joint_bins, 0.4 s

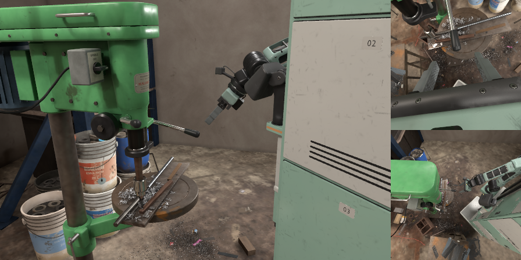R joints -46 -13 17 127 -18 28 -148, 434 238 338, 45 46 -77, 71 -70 0, 70. Torso joints 579. Camera -431 758 627, 84 -44 -31, -47 -88 -2

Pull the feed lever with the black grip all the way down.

done
